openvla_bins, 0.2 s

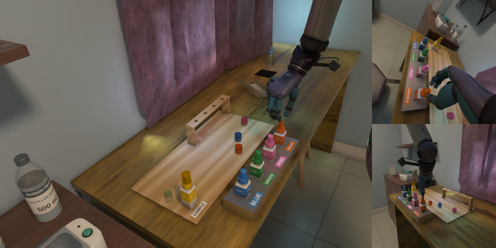R 307 -29 903, 9 84 54, -88 32 -34, 21, tips 15 29 124, 23 65 125, 6 65 125, -10 40 66, -21 39 59. Base. Camera 635, -9 -84 -54

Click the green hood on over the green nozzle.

128 128 128 132 130 124 59 128 128 128 128 128 128 128 128 128 128 128 128 128 128 128 128 128 128
